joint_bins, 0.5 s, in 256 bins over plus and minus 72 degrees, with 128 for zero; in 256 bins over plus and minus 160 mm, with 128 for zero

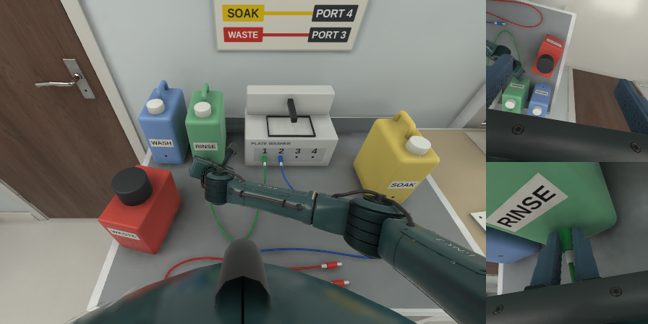R joints 49 1 -83 67 -8 -51 -70, 582 105 52, 82 26 -52, -1 -89 -46, 14. L joints 23 147 22 98 -21 115 -155, 206 286 616, 0 0 -100, 0 100 0, 110. Torso joints 503. Base. Head 0 48. Camera 108 0 579, 67 0 -74, 0 -100 0

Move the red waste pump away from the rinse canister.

129 133 127 141 130 121 124 159 128 128 128 128 128 128 128 255 128 128 128 128 128 128
